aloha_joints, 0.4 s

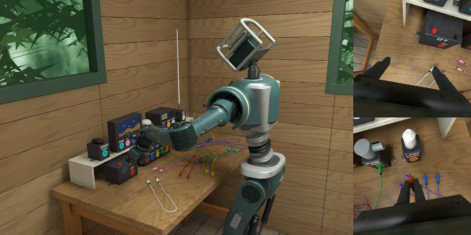R joints 53 77 -73 110 55 -50 41, 480 -373 929, 51 3 -86, 5 -100 0, 12. L joints 8 84 -24 119 59 -54 39, 438 397 964, 50 -1 -86, 0 -100 1, 110. Torso joints 466. Base. Camera -493 1423 1559, 53 -80 -26, -84 -55 -3
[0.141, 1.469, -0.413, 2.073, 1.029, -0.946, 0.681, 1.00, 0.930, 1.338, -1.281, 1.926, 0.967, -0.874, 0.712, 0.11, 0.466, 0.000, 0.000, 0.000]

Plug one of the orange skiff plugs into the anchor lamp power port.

[0.141, 1.471, -0.413, 2.074, 1.031, -0.946, 0.681, 1.00, 0.931, 1.147, -1.359, 1.647, 0.916, -0.785, 0.719, 0.00, 0.465, 0.000, 0.000, 0.000]
